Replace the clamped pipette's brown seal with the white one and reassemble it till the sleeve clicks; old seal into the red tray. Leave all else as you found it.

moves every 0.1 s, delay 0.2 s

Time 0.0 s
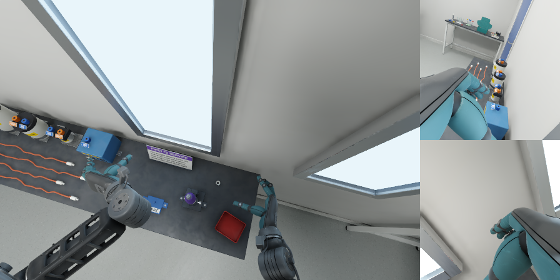C569 R530681273442554561573500569096t515488623i521606624m504606625r487607622e560635141 L420659293490562577599500513096t515512623i521394624m504394625r487393622e382633203

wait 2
Li501500500r500511501
Li502500500m501500500r500542494
Li502500500m502500500r502563467
Lr503550448
Lr502522457
Lr501502478
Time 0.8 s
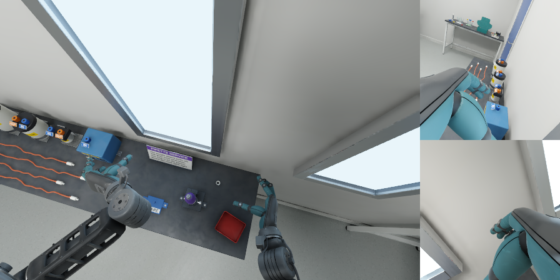C569 R530681273442554561573500569096t515488623i521606624m504606625r487607622e560635141 L420659293490562577599500513096t515512623i523395624m505394625r488451601e382633203

Lr500500492
Lr500499496
Lr500500498 B500498504
B500492513
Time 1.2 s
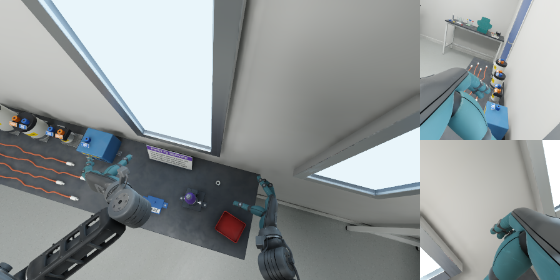C569 R530681273442554561573500569096t515488623i521606624m504606625r487607622e560635141 L420659293490562577599500513096t515512623i523394624m506394625r490460568e382633203

B500484526
B500475539
B499468551
B497461560
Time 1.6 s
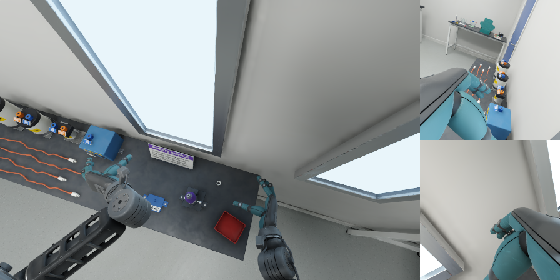C569 R529681274442554561573500568096t515488623i521606624m504606625r487607622e560635141 L420659293490562577599500513096t515512623i523394624m506394625r490460566e382633203

B495457568
B493453573
B490452576
B487452576
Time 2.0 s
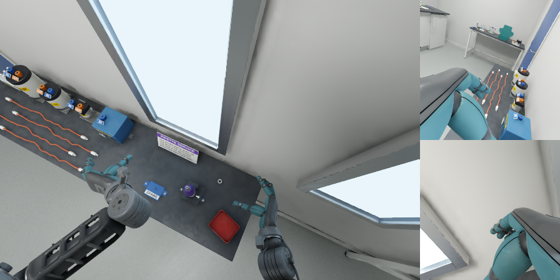C569 R530681273442554561573500568096t515488623i521606624m504606625r487607622e564635142 L420659293490563577599500513096t515512623i523394624m506394625r490460566e384633199

B485455575
B483458571
B483463564
B484469555
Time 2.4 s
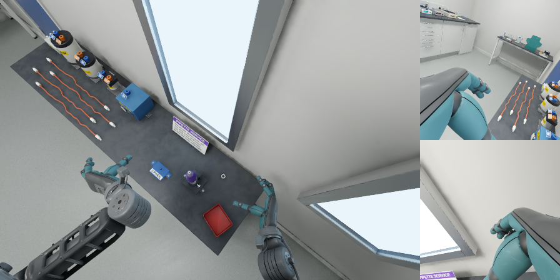C569 R530681273442554561573500568096t515488623i521606624m504606625r487607622e560635141 L420659293490563577599500513096t515512623i523394624m506394625r490460566e381633203

B486477545
B489483534
B493490521
hold
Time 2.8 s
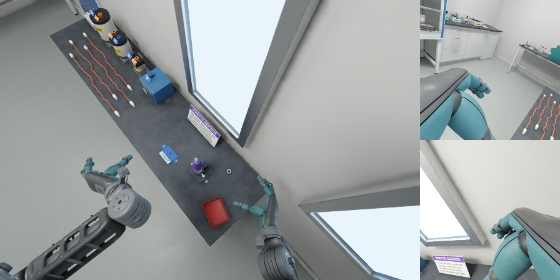C569 R530681273442554561573500569096t515488623i521606624m504606625r487607622e560635141 L420659293490562577599500513096t515512623i523394624m506394625r490460566e381633203

hold
hold
hold
hold
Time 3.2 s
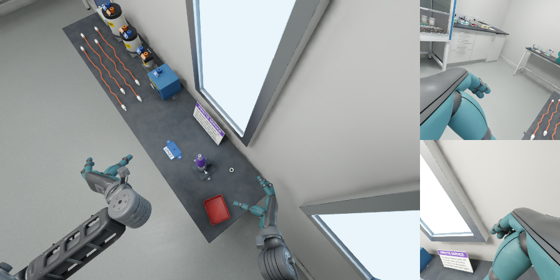C569 R530681273442554561573500569096t515488623i521606624m504606625r487607622e560635141 L420659293490562578599500513096t515512623i523394624m506394625r490460566e382633203

hold
hold
R500503500 L500503500
R500509500e500509500 L500509500e500509500
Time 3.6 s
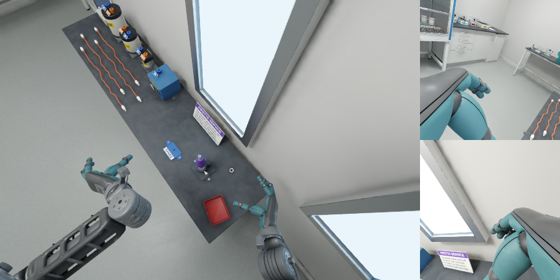C569 R530681273442554561573500569096t515488623i521606624m504606625r487607622e560635141 L420659293490562577599500513096t515512623i523394624m506394625r490460566e382633203

R500517500e500518500 L500518500e500518500
R500523500e499523500 L500524500e500523500
R500526500e497523500 L500525500e500522499
R500525500e498522500 L500524500e500522499
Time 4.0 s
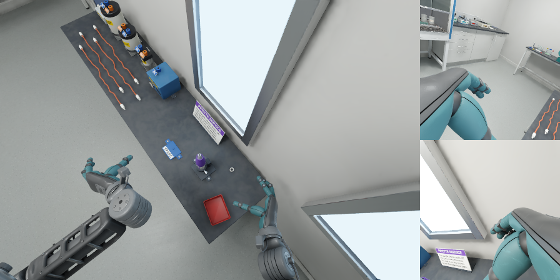C569 R530682273442554561573500569096t515488623i521606624m504606625r487607622e559633141 L420660293490562577599500513096t515512623i523394624m506394625r490460566e382632203

R500520500e501521500 L500521500e500521500
R500514500e504520499 L500514500e499521501
L500506500
hold
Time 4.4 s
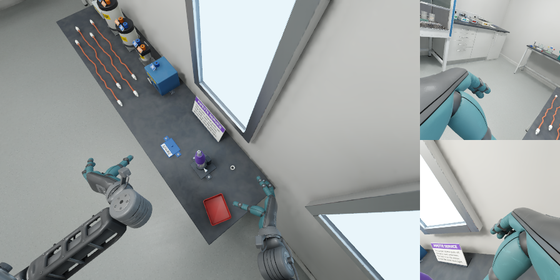C569 R530682273442554561573500568096t515488623i521606624m504606625r487607622e559634141 L420660293490562577599500513096t515512623i523394624m506394625r490460566e382632203

hold
hold
hold
R505511488497499497500 L504503502508507500500t500494501i500509501m500507500e492490491
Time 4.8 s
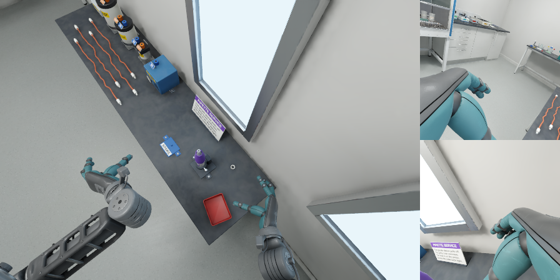C569 R530681273442554561573500569096t515488623i521606624m504606625r487607622e560635141 L420659293490562577599500513096t515512623i523394624m506394625r490460566e382633203

R509521475493498494500 L507506504515515499500t500488501i500515501m500512500e479478490
R511526468492498493500 L508508502516520497500t500486501i500513500m500512500
R511526471492498492500 L508508504515522494500t500487500i501510500m500512500
R510525472492498492500 L508506506513522491500t500495500m500505500
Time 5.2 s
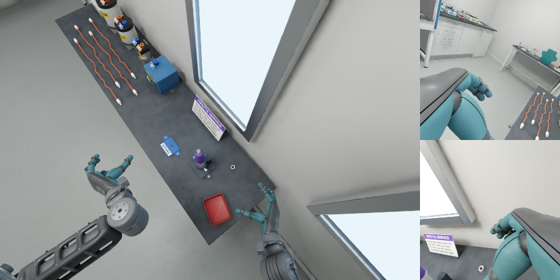C569 R532687266444561557572500570096t515488623i521606624m504606625r487607622e561632139 L422660294502551586600498499083t515503624i523407625m506403625r490460566e378629201

R511525471492498492500 L509506505510522490500t500496500i500503500m500505500
R511526470493498492500e504489490 L509505505508523489500t500494500i500503500
R511526471493498492500e503490491 L510504506506523487500t501481499i499508500m500508499r500500498
R510525471492498492500e500491492 L511503506503523486500t500492500i500503500m500504500r500500499e477466532
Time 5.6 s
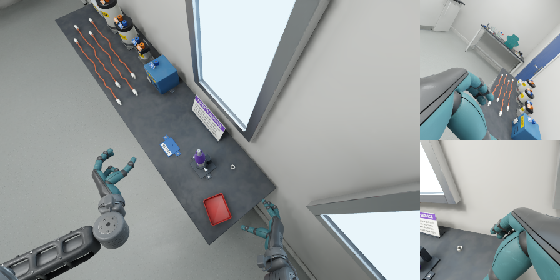C569 R537698254451573548570500572096t515488623i521606624m504606625r487607622e563627133 L427663296537534587593488465067t515494624i524414625m506412625r490460566e364615204

R510525470492498492500 L512503506501522486500t500505500i500497500m501499500r500500501e481469534
R510525471493498492500 L512503507500522486500
R510526471493498492500 L513502508499523485500m500498500
R510525471492498492500 L513501509498523486500
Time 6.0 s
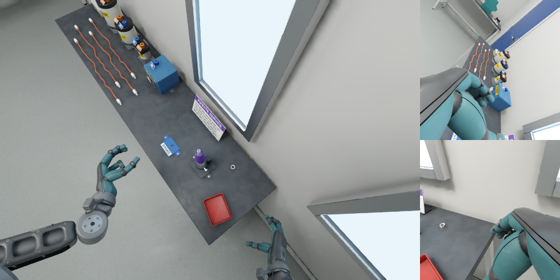C569 R542709241459583538567500574096t515488623i521606624m504606625r487607622e563623130 L433663298569519570572473437058t515488624i524416625m506415625r490460566e354601217

R510524473493498493500 L512501510498523488500
R507515483496498495500 L511501510500524491500
L510500510503525495500
R500500500 L511501508507524500500
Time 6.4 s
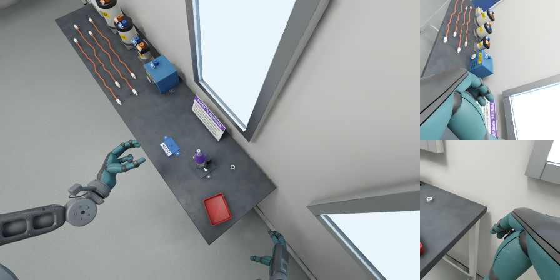C569 R547720229467590528565500576096t515488623i521606624m504606625r487607622e560620127 L439663301591505542540460418063t515492624i524414625m506414625r490460566e351592230

L513502504512523504500
L516503500515520507500
L519502499517518510500
L521501501518516512500
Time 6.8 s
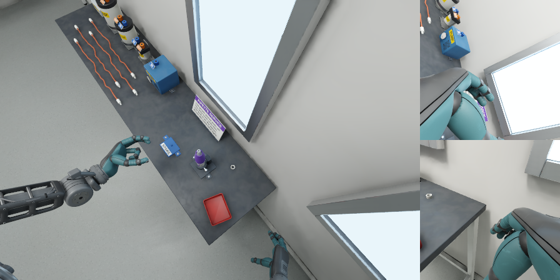C569 R547720228468591527565500576096t515488623i521606624m504606625r487607622e559620127 L445664303600505506507474404063t515492624i524414625m506414625r490460566e352593238

L522500502519514512500
L523499504520511514500
L523498506520509515500
L522497509519508517500
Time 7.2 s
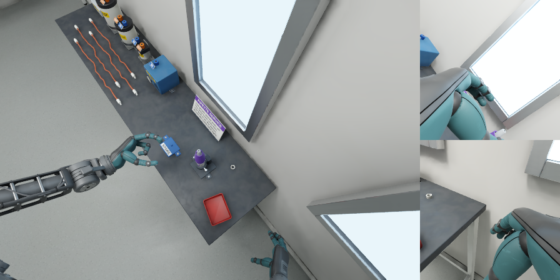C569 R547720228468591528565500576096t515488623i521606624m504606625r487607622e559620127 L453665303597522490490497401063t515492624i524414625m506414625r490460566e354597240

L522497510517506519500
L522498508515503521500
L522501505512501523500
L521506501507497524500
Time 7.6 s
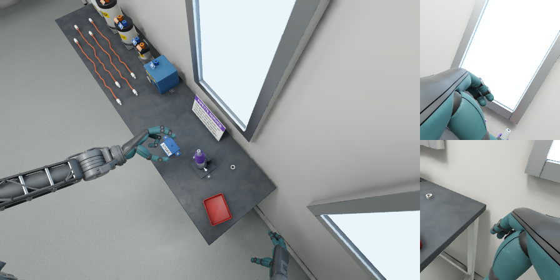C569 R547720228468591528565500576096t515488623i521606624m504606625r487607622e559620127 L462666306586549489477519405063t515492624i524414625m506414625r490460566e356601242

L518509498502493524500e518539476
L513512495497487521500e525545469
L508511495494482517500e532548465
L504510494492478512500e538546462
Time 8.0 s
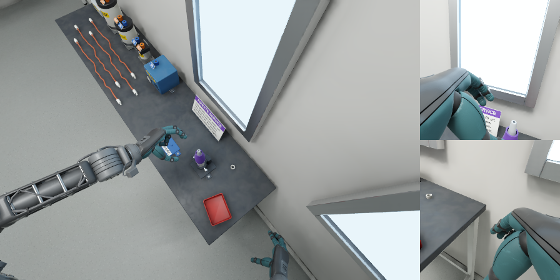C569 R547721228468591528565500576096t515488623i521606624m504606625r487607622e559620127 L471670307562578499478517404064t515492624i524414625m506414625r490460566e363618232

L502507495491476507500e541540464
L500504495491474504500e543534466
L500502496493475502500e541528471
L500501497496485501500e527516483
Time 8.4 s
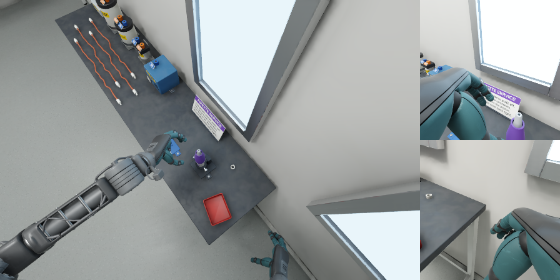C569 R547721228468591527565500576096t515488623i521606624m504606625r487607622e559620127 L472674305552585507505505400064t515492624i524414625m506414625r490460566e376632220

L500500499498495501500
hold
L500500500500500500500
hold
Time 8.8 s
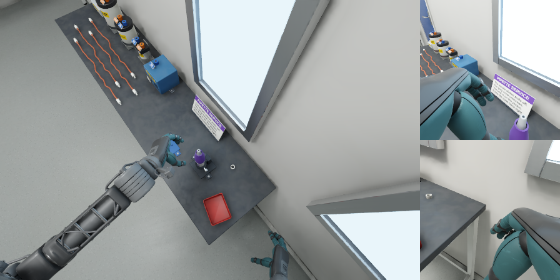C569 R547720228468591528565500576096t515488623i521606624m504606625r487607622e559620127 L472673304548587512524500403064t515492624i524414625m506414625r490460566e387640212

L501502500t500494500i500505500m500505500
L506511502
L512521503i500505500m500505500
L514525503t500496500i500502500m500502500
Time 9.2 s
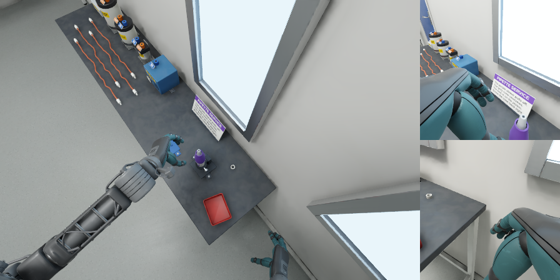C569 R547720228468591528565500576096t515488623i521606624m504606625r487607622e559620127 L473675304548587512524500403056t515488624i524418625m506418625r490460566e389640212

L513526503t501484498i499507499m500507499r500500498
L513526503t500493499i500504499m500504499r500500499
L514525503t499504500i500499500m500500501r500500501e513507504
L514525504t499509501i501497501m500497501r500500501
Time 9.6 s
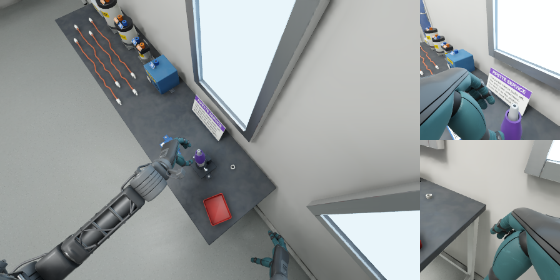C569 R547720228468591528565500576096t515488623i521606624m504606625r487607622e559620127 L478685305548587512524500403040t516478624i523423625m506423625r490460565e394643212

L513526504
L513526503
L512524502
L508514502
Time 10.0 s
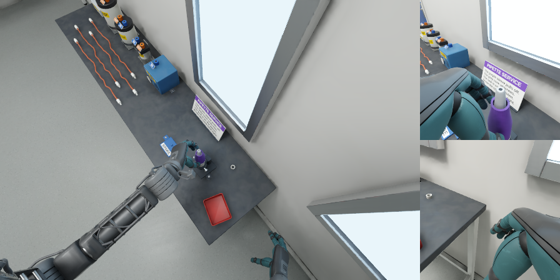C569 R547720228468591528565500576096t515488623i521606624m504606625r487607622e559620127 L483696307548587512524500403050t515485624i524421626m506421625r490460566e400646213

hold
hold
Lt500494500i500505500m500505500
hold
Lt500494500i500506500m500505500
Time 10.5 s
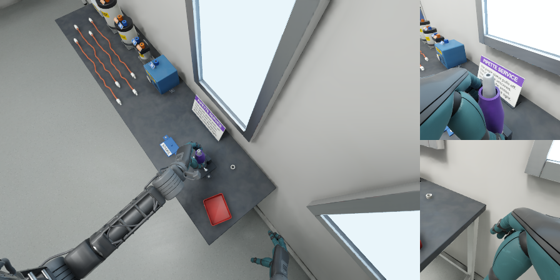C569 R547720228468591528565500576096t515488623i521606624m504606625r487607622e559620127 L486701307548587512524500403050t515485624i524421626m506421625r490460566e405648214

Lt500501500i500506500m500505500
Lt500501500i500506500m500505500
Li500506500m500505500
L500501500i500506500m500501500
